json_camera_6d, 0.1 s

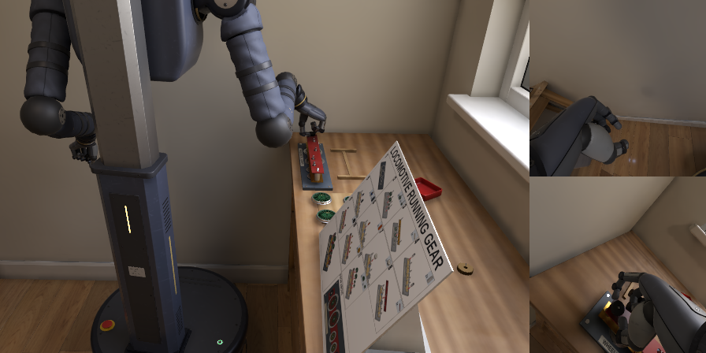R 161 -138 1501, -1 87 49, 98 -10 20, 9, tips 4 30 106, 31 64 108, 6 45 70, -10 41 62, -21 40 56. L -596 -36 1515, -1 87 49, 59 40 -71, 10, tips 15 -29 124, 15 -64 126, 6 -44 74, -10 -40 66, -22 -39 59. Base. Camera 1418, 1 -87 -49
{"right": {"position": [0.161, -0.138, 1.501], "rotation": [-0.219, -0.478, 0.851, 0.976, -0.095, 0.197], "gripper": 0.009, "thumb": [0.004, 0.030, 0.106], "index": [0.031, 0.064, 0.108], "middle": [0.006, 0.045, 0.070], "ring": [-0.010, 0.041, 0.062], "little": [-0.021, 0.040, 0.056]}, "left": {"position": [-0.596, -0.036, 1.515], "rotation": [0.809, -0.281, 0.516, 0.587, 0.395, -0.706], "gripper": 0.010, "thumb": [0.015, -0.029, 0.124], "index": [0.015, -0.064, 0.126], "middle": [0.006, -0.044, 0.074], "ring": [-0.010, -0.040, 0.066], "little": [-0.022, -0.039, 0.059]}, "base": [0.000, 0.000, 0.000]}

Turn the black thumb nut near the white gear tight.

{"right": {"position": [0.161, -0.138, 1.501], "rotation": [-0.219, -0.478, 0.851, 0.976, -0.095, 0.197], "gripper": 0.000, "thumb": [0.009, 0.040, 0.104], "index": [0.026, 0.054, 0.105], "middle": [0.006, 0.045, 0.070], "ring": [-0.010, 0.041, 0.062], "little": [-0.021, 0.040, 0.056]}, "left": {"position": [-0.596, -0.036, 1.515], "rotation": [0.809, -0.281, 0.516, 0.587, 0.396, -0.706], "gripper": 0.010, "thumb": [0.015, -0.029, 0.124], "index": [0.015, -0.064, 0.125], "middle": [0.006, -0.044, 0.074], "ring": [-0.010, -0.040, 0.066], "little": [-0.021, -0.039, 0.059]}, "base": [0.000, 0.000, 0.000]}
